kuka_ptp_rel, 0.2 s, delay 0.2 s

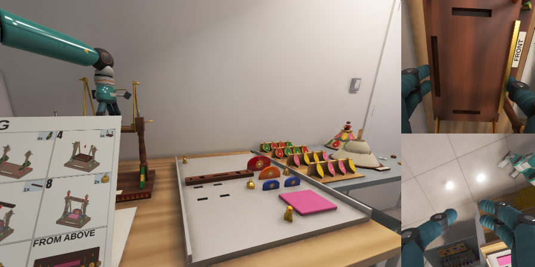R joints 5 146 -4 104 -35 70 56, 363 -407 328, 1 1 -100, -65 76 0, 29, tips 0 -24 145, 12 23 146, -12 23 147. L joints 127 122 -124 83 -79 87 -140, 279 670 209, 0 -1 -100, -52 -85 1, 94, tips 0 56 146, 12 -55 147, -12 -55 146. Torso joints 477. Base. Head 46 11. Camera 173 67 285, 68 70 -20, 72 -70 0

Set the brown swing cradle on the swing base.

R: PTP_REL {A1 -0.40, A2 0.00, A3 0.14, A4 0.02, A5 -0.01, A6 -0.13, A7 0.01}
R: GRIP(29.8)
L: PTP_REL {A1 -8.54, A2 -3.37, A3 -0.81, A4 -0.33, A5 4.56, A6 -8.68, A7 -1.43}
L: GRIP(79.0)
